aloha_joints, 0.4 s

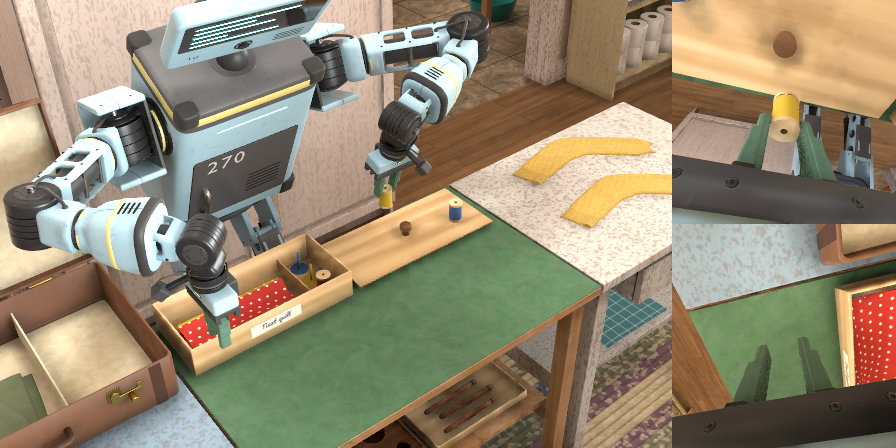R joints 129 52 -101 98 -82 88 -46, 524 -303 983, 1 0 -100, -100 0 -1, 30. L joints 132 64 -116 141 102 -82 72, 273 258 919, -28 0 -96, -1 -100 0, 30. Torso joints 416. Base. Camera 1588 -725 2047, -68 43 -60, 57 82 -5
[2.311, 1.123, -2.017, 2.459, 1.783, -1.438, 1.260, 0.27, 2.251, 0.914, -1.766, 1.703, -1.434, 1.537, -0.800, 0.28, 0.416, 0.000, 0.000, 0.000]

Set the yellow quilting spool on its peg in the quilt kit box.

[2.284, 0.780, -1.924, 2.339, 1.887, -1.354, 1.447, 0.00, 2.248, 0.914, -1.768, 1.705, -1.436, 1.534, -0.799, 0.28, 0.417, 0.000, 0.000, 0.000]
